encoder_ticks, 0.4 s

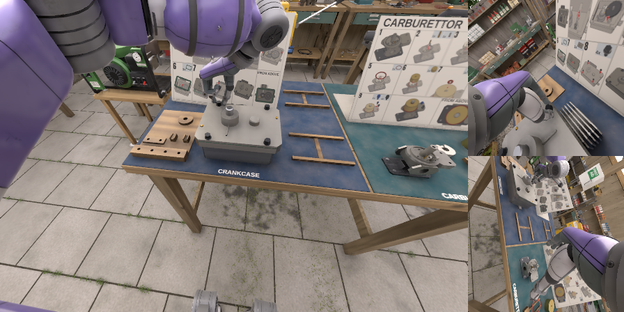R joints 80 137 -33 130 -48 45 138, 348 -386 242, 27 -32 -91, 76 65 0, 96, tips 15 -12 123, 21 106 124, 4 106 125, -13 107 122. L joints 139 12 -108 74 81 -109 132, 597 109 105, 2 5 -100, -23 -97 -5, 6, tips 15 -32 125, 16 -62 126, 6 -44 74, -10 -40 66. Torso joints 349. Base. Camera 184 10 360, 63 8 -77, 13 -99 0
2956,3608,1678,3525,1497,2561,3614,96,15,-12,123,21,106,124,4,106,125,-13,107,122,3627,2184,816,2893,2970,812,3551,6,15,-32,125,16,-62,126,6,-44,74,-10,-40,66,349,0,0,2048

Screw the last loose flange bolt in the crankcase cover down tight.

2955,3608,1678,3525,1497,2561,3614,96,15,-12,123,21,106,124,4,106,125,-13,107,122,3627,2188,816,2902,2965,817,3544,0,16,-40,122,17,-53,123,6,-44,74,-10,-40,65,349,0,0,2048
